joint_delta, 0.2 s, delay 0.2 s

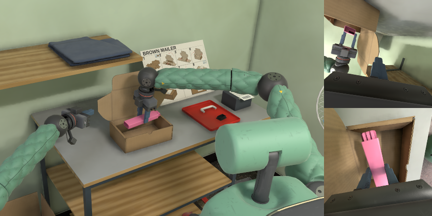R joints 107 22 -102 84 -80 80 -46, 885 11 105, 14 4 -99, -95 -29 -14, 37. L joints 78 61 -74 103 116 -19 149, 897 242 163, 62 -77 -17, 78 63 0, 0. Torso joints 455. Base. Camera -506 530 972, 80 -35 -48, -38 -93 5

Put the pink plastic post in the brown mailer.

R466520474549358368567494 L500500500500500500500501 B500500500
